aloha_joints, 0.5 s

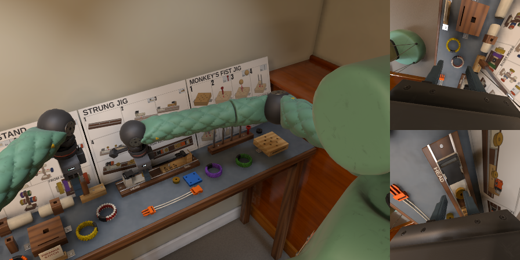R joints 73 27 -84 94 -113 95 -5, 810 -42 55, 8 -15 -99, 94 -32 12, 38. L joints 83 48 -82 107 -94 94 -42, 762 213 202, -1 0 -100, 98 -18 -1, 54. Torso joints 696. Camera 25 376 871, 62 -52 -58, -65 -76 -2
[1.447, 0.831, -1.426, 1.862, -1.640, 1.644, -0.726, 0.49, 1.280, 0.470, -1.473, 1.637, -1.974, 1.656, -0.085, 0.35, 0.696]

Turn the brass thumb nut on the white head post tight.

[1.448, 0.832, -1.425, 1.865, -1.640, 1.644, -0.724, 0.49, 1.290, 0.504, -1.458, 1.611, -1.864, 1.550, -0.620, 0.37, 0.697]
